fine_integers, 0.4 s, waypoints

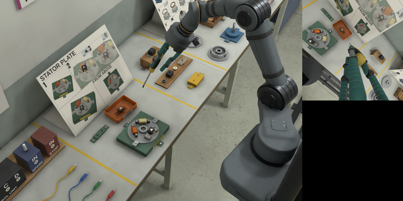R 631 -69 228, 37 29 -88, 90 13 42, 38. Base. Camera -126 826 1274, 45 -51 -73, -74 -67 1
63123,-6879,22775,18714,22767,7300,3799,0,0,0

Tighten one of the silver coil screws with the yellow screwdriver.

57207,2465,23803,10136,28567,2574,2215,-6,-4,0
